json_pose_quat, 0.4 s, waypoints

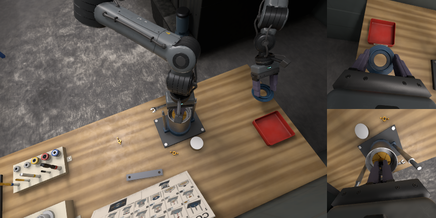R 621 -63 187, 0 -1 -100, -28 -96 1, 12. L 658 329 128, 64 -3 -77, -5 -100 0, 67. Base. Camera 881 -185 821, -41 10 -90, 37 93 -7
{"right": {"position": [0.621, -0.063, 0.187], "rotation": [0.003, 0.990, -0.143, 0.000], "gripper": 0.012}, "left": {"position": [0.658, 0.329, 0.128], "rotation": [0.008, 0.939, -0.021, 0.342], "gripper": 0.067}, "base": [0.000, 0.000, 0.000]}

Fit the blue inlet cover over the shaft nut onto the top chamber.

{"right": {"position": [0.621, -0.063, 0.188], "rotation": [0.000, 0.883, -0.469, -0.001], "gripper": 0.000}, "left": {"position": [0.658, 0.329, 0.129], "gripper": 0.057}, "base": [0.000, 0.000, 0.001]}
